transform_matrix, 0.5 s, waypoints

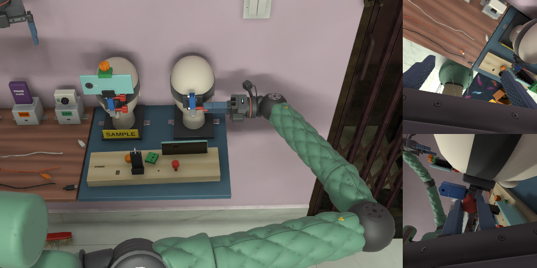R 625 -555 188, 26 97 0, 45 -12 -89, 23. L 770 -43 436, 0 0 -100, 0 -100 0, 110. Camera -385 -261 1184, 66 -18 -73, -27 -96 -1
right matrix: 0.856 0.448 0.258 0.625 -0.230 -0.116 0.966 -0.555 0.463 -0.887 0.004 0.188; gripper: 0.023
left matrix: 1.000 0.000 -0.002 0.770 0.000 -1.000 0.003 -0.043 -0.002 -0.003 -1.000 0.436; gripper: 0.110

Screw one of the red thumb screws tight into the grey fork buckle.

right matrix: 0.892 0.369 0.260 0.626 -0.241 -0.099 0.966 -0.554 0.382 -0.924 0.001 0.188; gripper: 0.038
left matrix: 1.000 0.000 -0.003 0.771 0.000 -1.000 0.004 -0.043 -0.003 -0.004 -1.000 0.436
